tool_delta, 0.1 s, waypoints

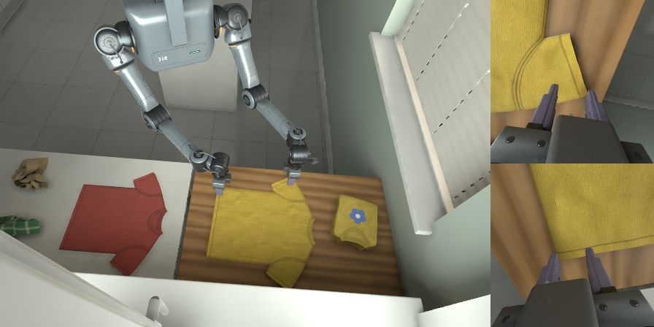R -49 1267 670, -1 100 0, -11 0 -99, 41. L 270 1267 730, 0 100 1, 3 -1 100, 43. Base. Camera 2093, 4 84 53, 100 -5 0

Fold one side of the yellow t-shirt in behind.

R501500521501501498500 L498497521501499505500 B500500500
